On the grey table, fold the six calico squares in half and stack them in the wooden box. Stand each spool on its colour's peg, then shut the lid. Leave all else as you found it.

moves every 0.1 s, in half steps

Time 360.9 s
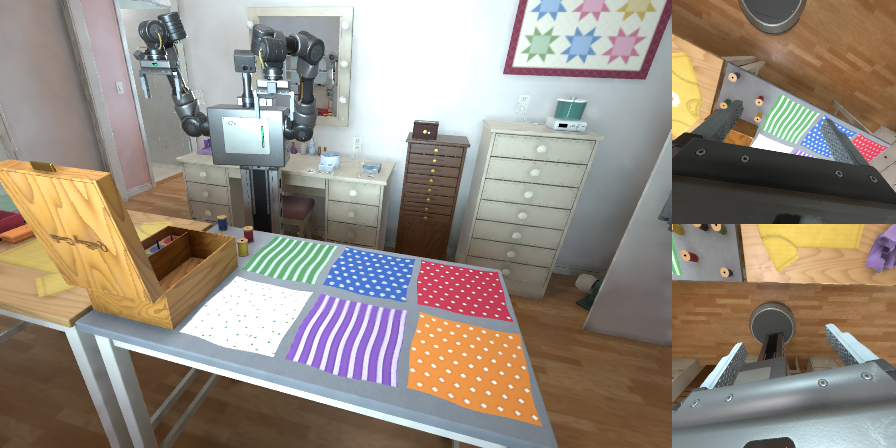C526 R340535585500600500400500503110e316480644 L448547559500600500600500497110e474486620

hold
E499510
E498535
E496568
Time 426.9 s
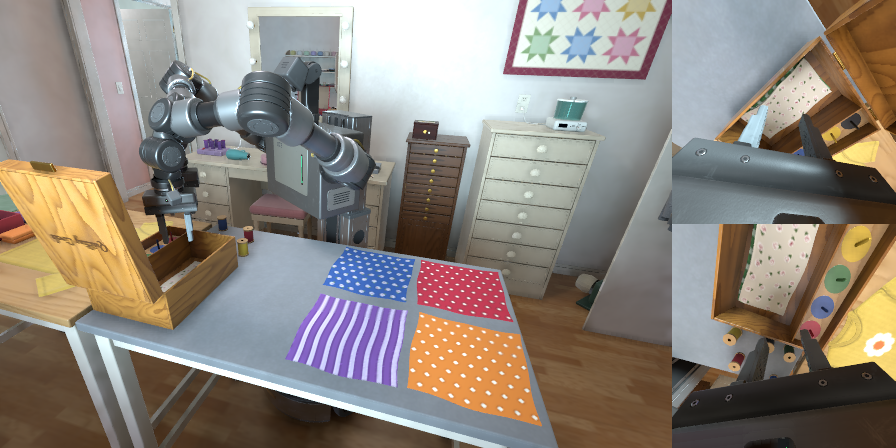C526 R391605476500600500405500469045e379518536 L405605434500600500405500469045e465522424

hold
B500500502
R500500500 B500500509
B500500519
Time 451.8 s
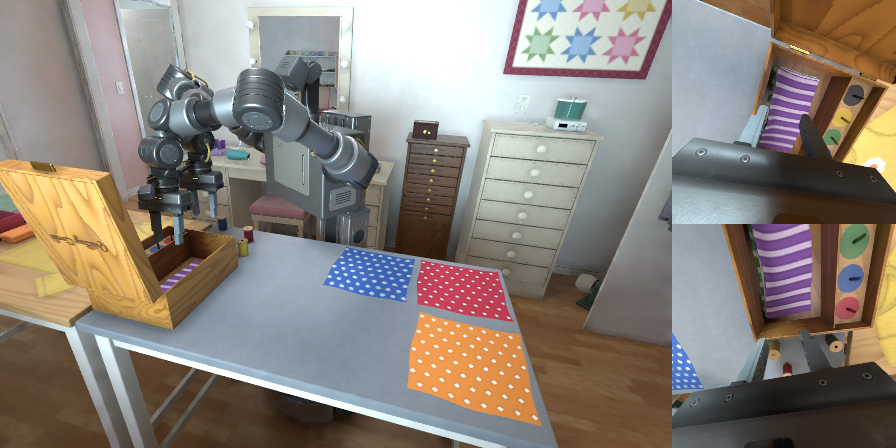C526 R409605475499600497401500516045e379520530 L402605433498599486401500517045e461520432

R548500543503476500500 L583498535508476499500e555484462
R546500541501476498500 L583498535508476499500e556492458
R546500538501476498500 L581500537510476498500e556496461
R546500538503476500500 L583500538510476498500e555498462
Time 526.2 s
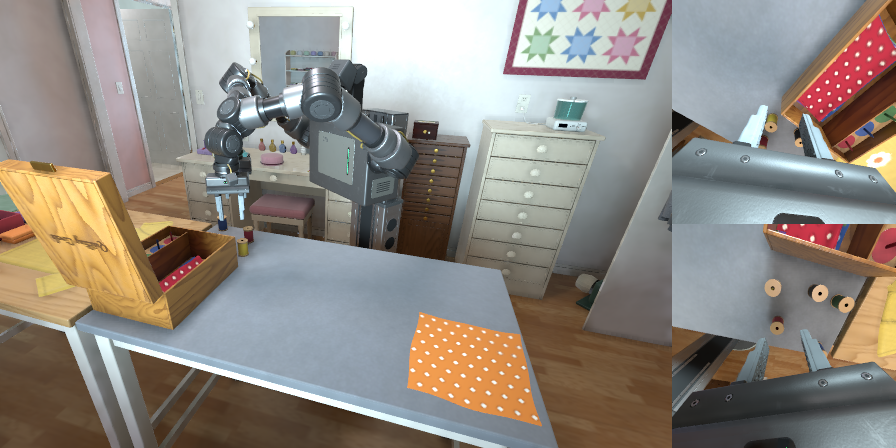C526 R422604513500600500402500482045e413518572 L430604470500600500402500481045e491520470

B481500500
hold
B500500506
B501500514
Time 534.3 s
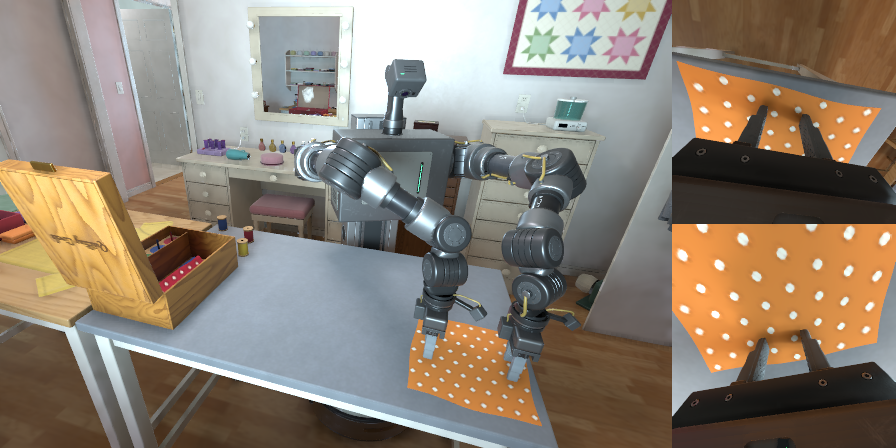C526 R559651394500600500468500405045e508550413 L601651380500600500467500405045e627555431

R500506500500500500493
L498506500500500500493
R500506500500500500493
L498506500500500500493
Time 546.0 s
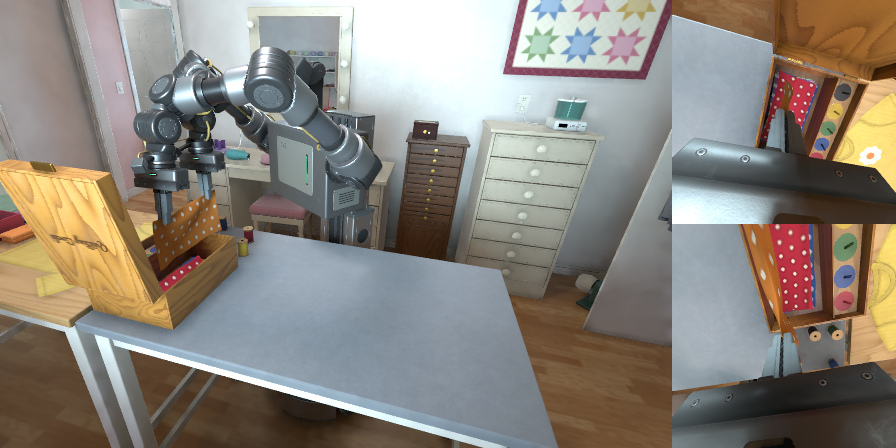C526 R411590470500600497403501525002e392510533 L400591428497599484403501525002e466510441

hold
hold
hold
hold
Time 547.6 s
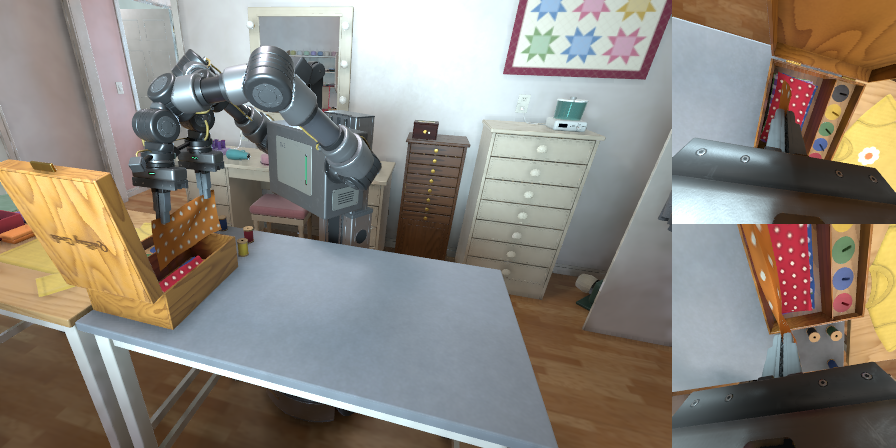C526 R411590470500600497403500525002e391510532 L400590428496599484403500525002e465510440

hold
hold
hold
R500506497 L500506497
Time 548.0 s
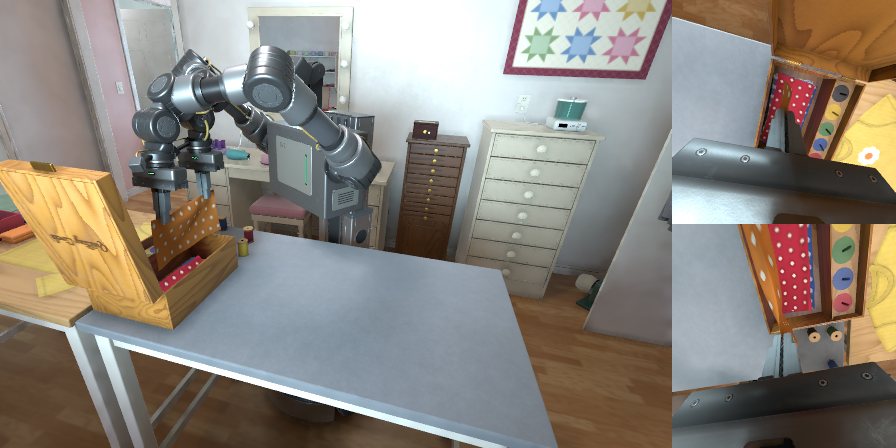C526 R411590470500600497403500525002e391510532 L400590428496599484403500525002e465510440

R501512493 L499512494
R502518488500502500500 L500520490500502500500
R504524485 L500524487
R504528485499502502500 L500526487499502502500
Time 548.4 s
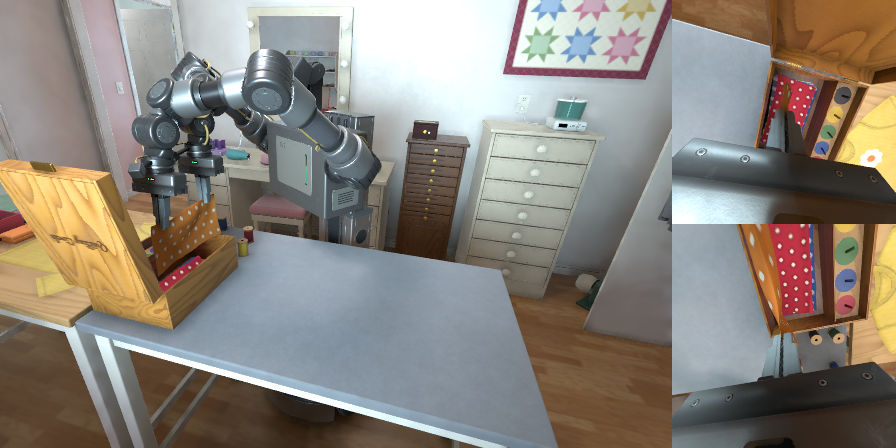C526 R411593469500600497403500526002e391512530 L400593427496599484403501526002e465512438

R504530488499502502500 L502528488499502502500
R505528494 L503528493
R507528495 L505530497
R507530498 L504530498
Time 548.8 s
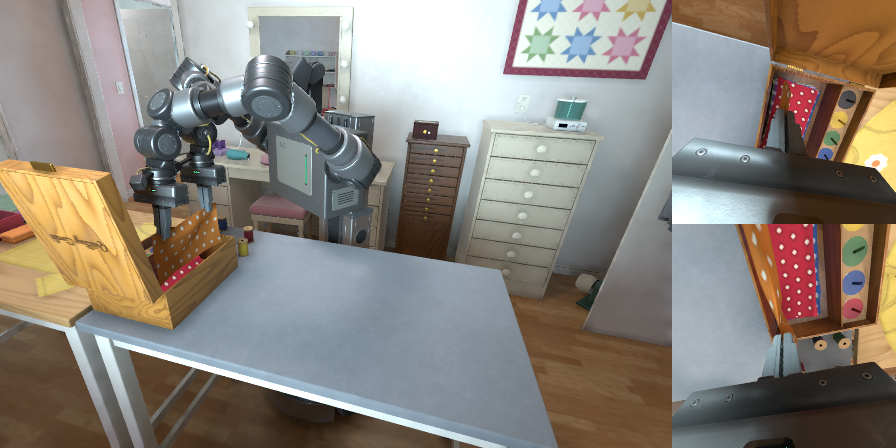C526 R412599467499600497404500527002e391516527 L401599425495598483404500527002e465515435

R507530498 L507530498
R507530498 L507530498
R507530498 L507530498
R508530499 L508530499
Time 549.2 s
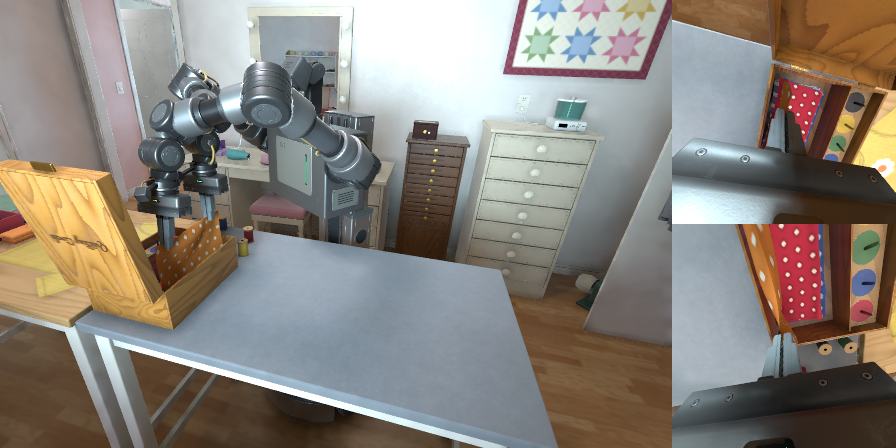C526 R413605466499600497404500527002e390520524 L402605424495598483404500527002e465518432

R508530499 L508530499
R510530498 L510528498
R510530498e503512490 L511528496
R511530499 L511530496
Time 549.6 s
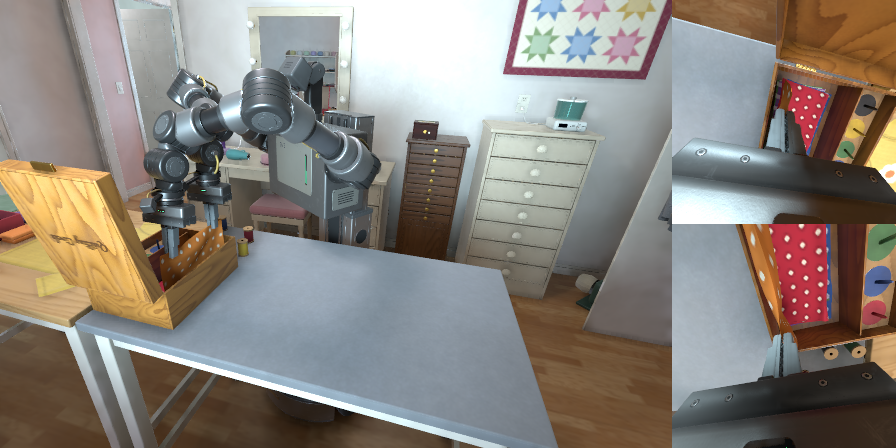C526 R415611466499600497404500527002e390523522 L404611424495598483404500527002e465521429

R510528498 L510530498
R510530498 L508530499
R506528499 L506528499
R497526503 L499526502
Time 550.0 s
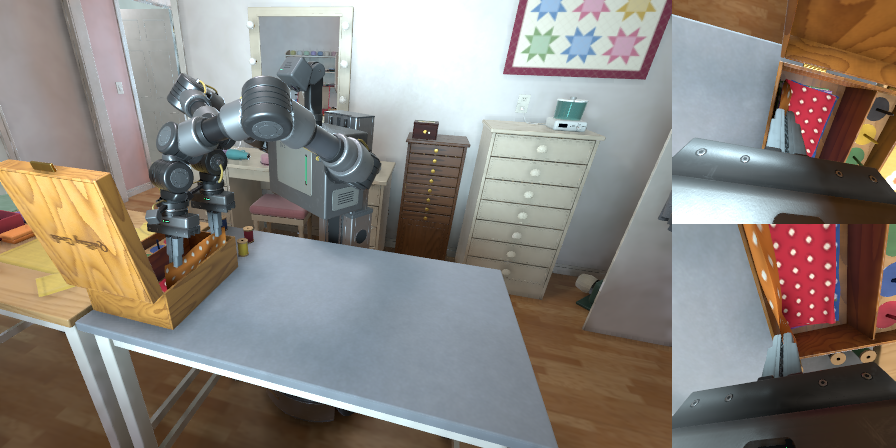C526 R417617465499600497404500527002e390527520 L405617424495598483404500527002e465524427

R486520504 L486520504e484508507
R477516507 L477516507e479510514
R472514509 L472514509e477518510
R472514509 L474514507e477530502
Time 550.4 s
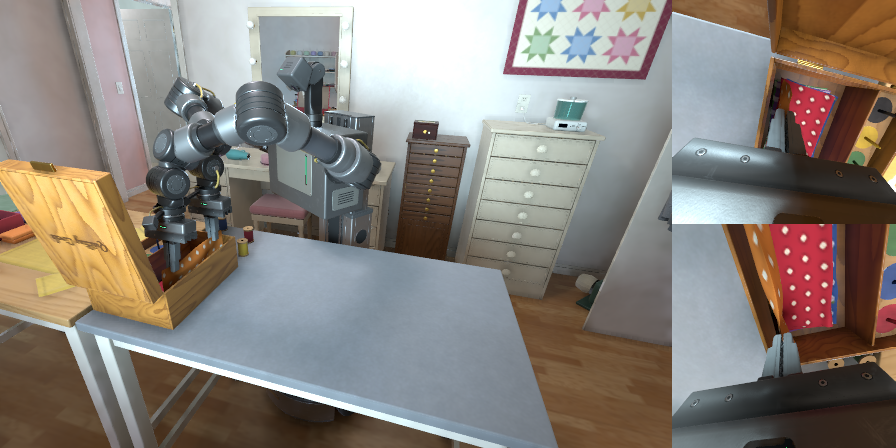C526 R413621467499600497404500527002e387529520 L402621425495598483404500527002e461527428

R474514507 L474514507e476528504
R477516507 L475516508
R475516508 L475516508
R475518508 L475518508
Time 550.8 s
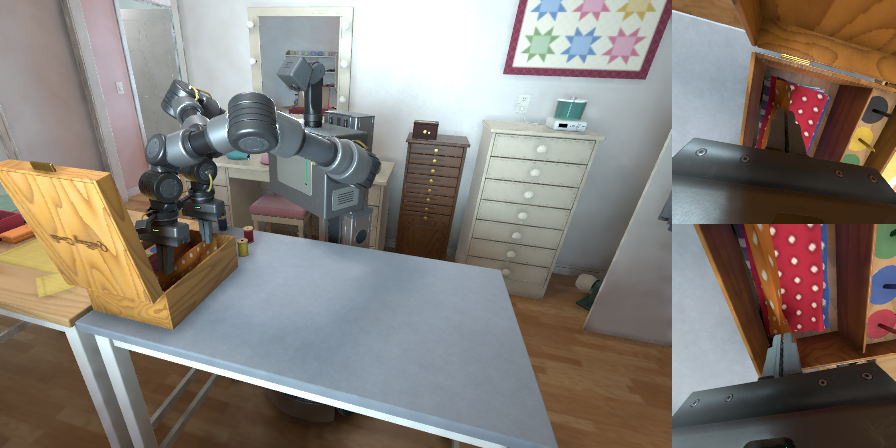C526 R408624468499600497404500527002e383531522 L397624426496598483404500527002e457532430

R477518507 L475520508
R477520507 L477520507
R477520507 L478520505
R478522508 L478520505
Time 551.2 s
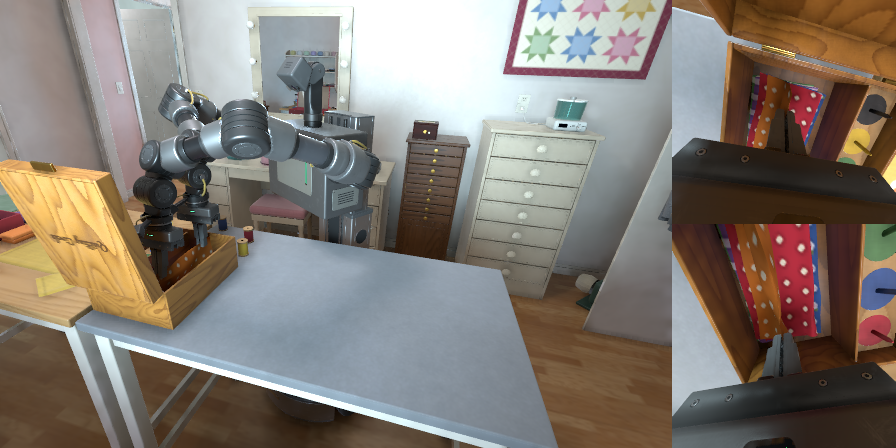C526 R403628469499600497404500527002e380534523 L392628427495598483404500527002e452536432

R479522506 L478522508499500502500
R479522506 L479522506
R479522506 L479522506
R479522506 L479522506
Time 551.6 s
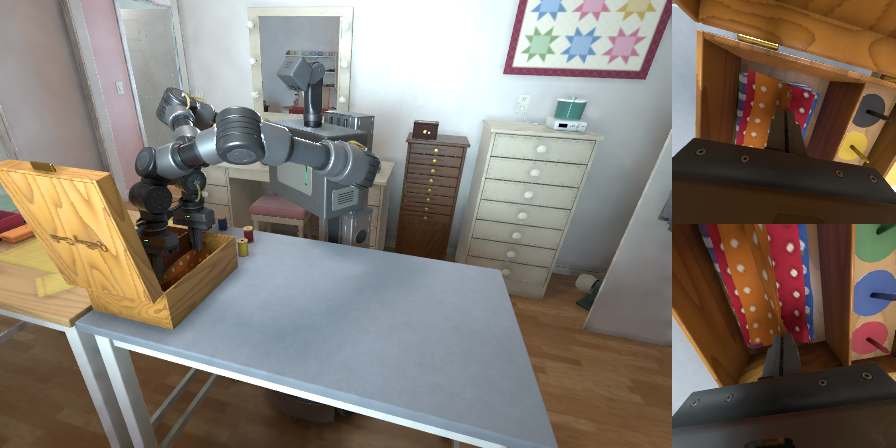C526 R399633470499600497404500527002e377537524 L388632428495598483404500527002e448540435

R478522505 L479522506
R479522506 L479522506
R479524506 L479524506
R479524506e492510504 L481524505e481534511
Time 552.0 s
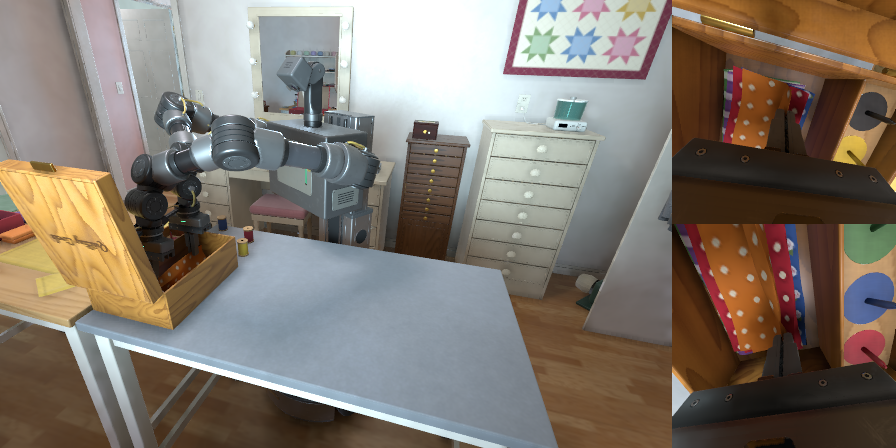C526 R395637472499600497404500527002e374540525 L383637430495598483404500527002e444545438

R481522505 L481522505
R483518505 L483520505
R489512504 L489514504
R495506503 L495508503
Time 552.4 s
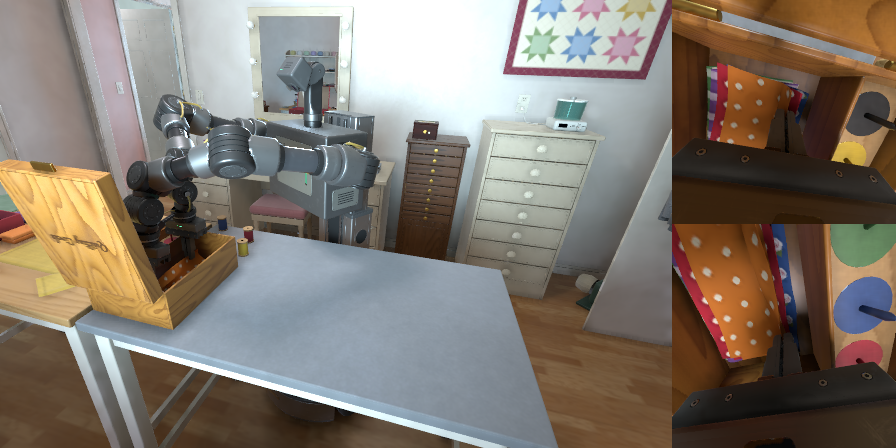C526 R392641472499600497404500527002e373542526 L380641431495598483404500527002e441550440

R499502502
hold
hold
R500500500500500500513 L500498500500500500513
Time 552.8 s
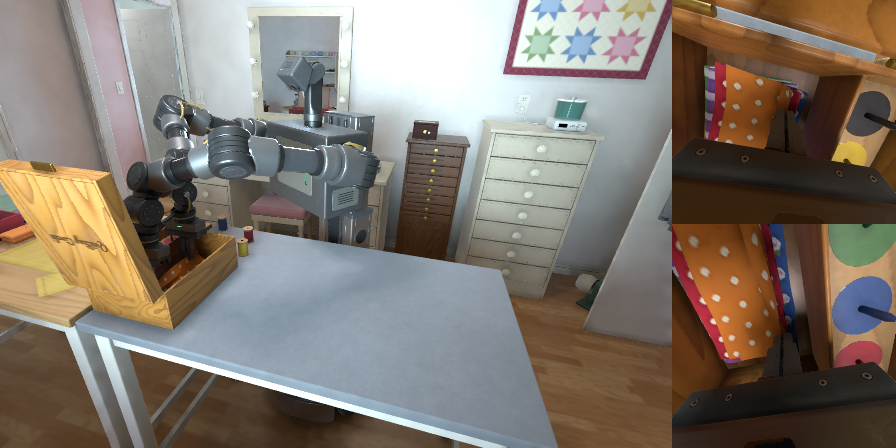C526 R391641472499600497404500527002e373542526 L380641431495598483404500527002e441550440

hold
hold
hold
hold
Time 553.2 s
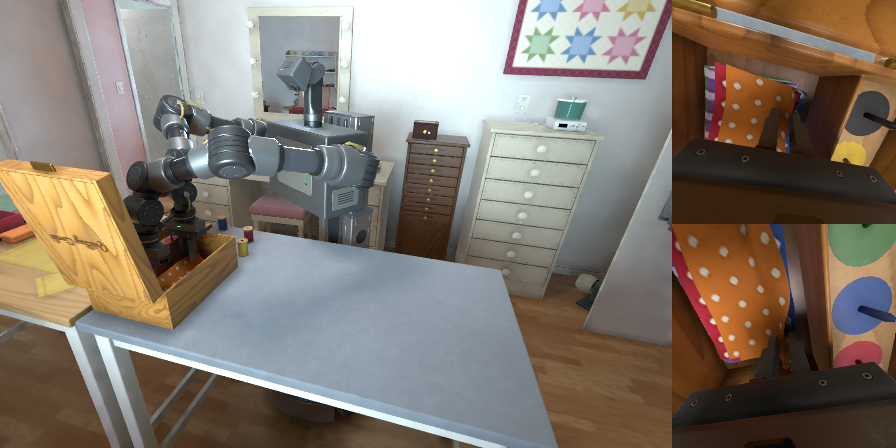C526 R391641472499600497404500527015e373542526 L380641431495598483404500527015e441550440

hold
R497500500 L497500500
R493500502 L493500502
R489500504 L489500504
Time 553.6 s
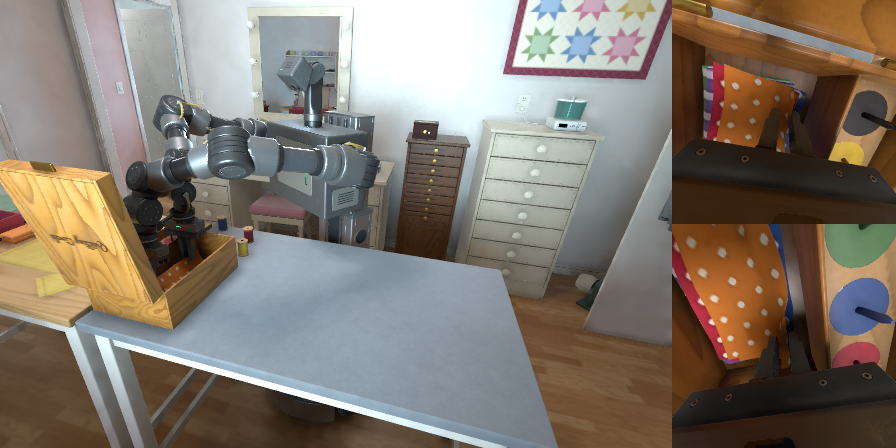C526 R391641473499600497404500527015e372542526 L379641431495598483404500527015e441550441

R488500506 L486500504501498498500
R489486504 L489484504
R494458501 L496458502500500500500
R500436500 L500436500
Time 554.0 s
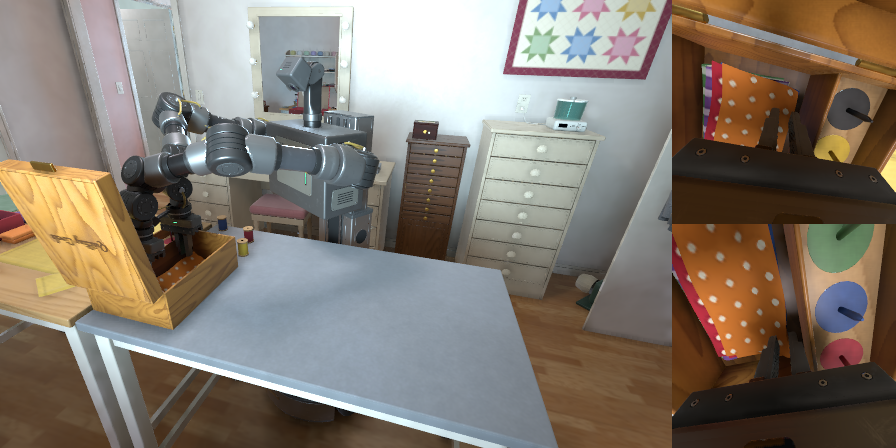C526 R388637473499600497404500527015e372540528 L377636431495598483404500526015e439549444

R503430500 L503430500
R502432501e513450516 L502432501
R500434500 L499436502
R503436500 L503436500
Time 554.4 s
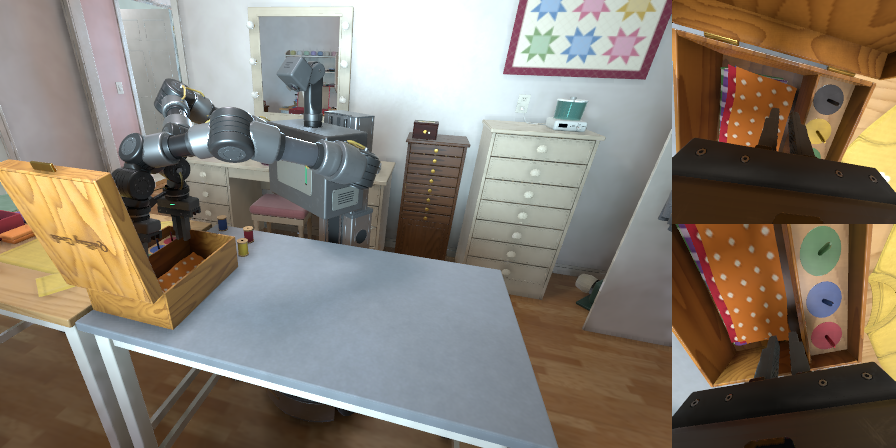C526 R389623473499600496404500527015e374531531 L377623431495598483404500526015e441541445

R510438498 L510438498
R521440496 L522440495
R535446492 L533446494
R543454491 L543452491
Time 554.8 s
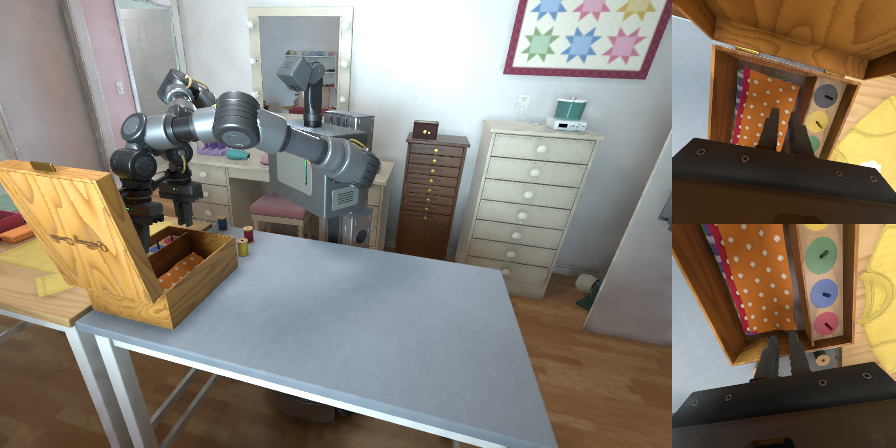C526 R394612472499600496404500527015e377524533 L382611430495598483404500526015e446533444

R550460489 L550460489
R549468491 L549468491
R539476493 L540476492
R524484496 L527484496
